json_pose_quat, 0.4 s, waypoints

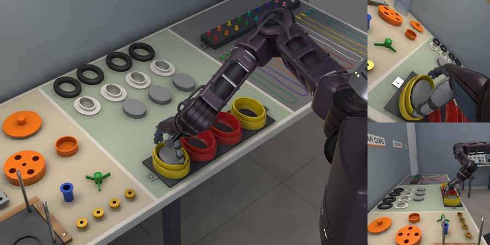R 439 -332 60, 0 0 -100, 67 -74 0, 79, tips 12 -5 104, 20 87 105, 5 87 106, -8 34 52, -18 33 47. Base. Camera 311 667 1061, 7 -74 -67, -100 -8 -1
{"arm": {"position": [0.439, -0.332, 0.060], "rotation": [0.000, -0.933, -0.360, 0.001], "gripper": 0.079, "thumb": [0.012, -0.005, 0.104], "index": [0.020, 0.087, 0.105], "middle": [0.005, 0.087, 0.106], "ring": [-0.008, 0.034, 0.052], "little": [-0.018, 0.033, 0.047]}, "base": [0.000, 0.000, 0.000]}

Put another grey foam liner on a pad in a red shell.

{"arm": {"position": [0.439, -0.332, 0.070], "gripper": 0.081, "thumb": [0.012, -0.010, 0.104], "index": [0.020, 0.089, 0.104], "middle": [0.005, 0.089, 0.106], "ring": [-0.008, 0.034, 0.055], "little": [-0.018, 0.033, 0.049]}}
